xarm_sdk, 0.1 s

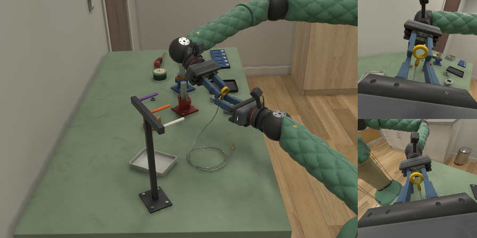R 765 245 228, -72 53 -44, 56 82 8, 31. L 761 248 201, 83 -55 5, -55 -83 -7, 34. Camera 628 1337 775, 22 -84 -50, -97 -22 -5
right.set_servo_cartesian([764.9, 244.9, 228.4, 170.0, -63.5, 154.7])
right.set_gripper_position(242)
left.set_servo_cartesian([761.2, 248.4, 201.1, -53.3, -84.8, -160.1])
left.set_gripper_position(259)

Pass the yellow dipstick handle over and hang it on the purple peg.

right.set_servo_cartesian([764.8, 244.8, 228.7, 169.9, -63.5, 154.7])
right.set_gripper_position(0)
left.set_servo_cartesian([763.7, 246.8, 201.6, -53.8, -84.8, -159.5])
